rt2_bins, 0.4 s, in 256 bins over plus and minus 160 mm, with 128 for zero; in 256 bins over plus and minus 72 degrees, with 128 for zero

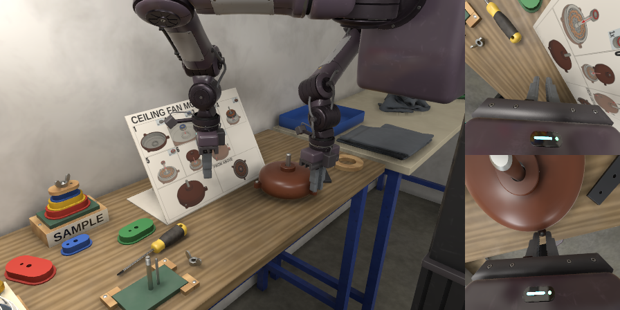R 287 -61 51, 0 0 -100, -16 -99 0, 13. L 453 208 132, 0 -1 -100, 81 -59 1, 13. Base. Camera -215 796 577, 64 -65 -41, -71 -70 1

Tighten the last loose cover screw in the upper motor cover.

0 128 126 128 129 128 182 255 128 128 128 128 128 128 225 128 128 128
